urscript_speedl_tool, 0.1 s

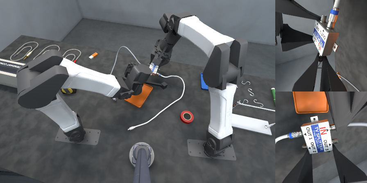R 90 510 511, -30 94 16, -89 -34 30, 44. L 40 502 479, 6 25 97, -40 89 -21, 10. Camera 633, 0 83 56, 100 0 0

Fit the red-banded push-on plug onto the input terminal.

speedl(in_tool([0.008, -0.005, -0.002, 0.04, 0.05, 0.01]), a=5) # right
rq_move(139) # right
speedl(in_tool([0.003, 0.001, -0.009, 0.02, -0.01, 0.03]), a=5) # left
rq_move(255) # left
